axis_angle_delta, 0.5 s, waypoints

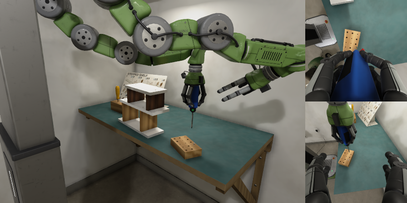R 573 -340 314, 8 80 -60, 100 -10 0, 126, tips 19 -79 144, 18 78 144, -18 79 144, -18 -79 144. L 536 -172 238, -1 -1 -100, 97 -25 -1, 16, tips 20 15 145, 18 -17 146, -18 -18 146, -18 19 145. Base. Camera -220 -671 503, 67 69 -28, 72 -70 0

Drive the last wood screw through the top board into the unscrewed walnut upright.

right position: 0.0 0.0 0.0; rotation: 0.95 0.32 0.08 0.1; thumb: 0.0 0.0 0.0; index: 0.0 0.0 0.0; middle: 0.0 0.0 0.0; ring: 0.0 -0.1 0.0
left position: -1.9 -2.6 -4.4; rotation: -0.65 -0.04 0.76 1.0; gripper: 0.1; thumb: -0.2 -3.4 -2.1; index: 0.0 4.7 -3.5; middle: 0.4 4.8 -3.4; ring: 0.0 -4.7 -3.3
base: 0.0 0.0 0.0
